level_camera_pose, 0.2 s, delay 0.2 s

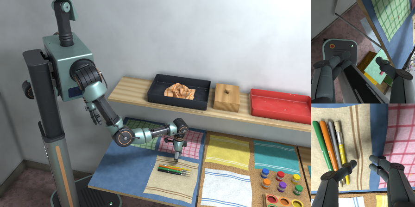R 150 1162 1144, 0 100 0, 23 0 97, 29, tips 0 -24 146, 12 22 147, -12 22 146. L -351 1141 1436, 39 83 -40, 42 -55 -72, 59, tips 0 39 146, 12 -38 146, -12 -38 146. Base. Camera 1975, 1 56 83, 100 -2 0
R538790536500600500523500597029t500500500i500500500m500500500 L412785609539583460542445428059t500500500i500500500m500500500 B500500500

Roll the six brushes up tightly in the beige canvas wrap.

R537794536
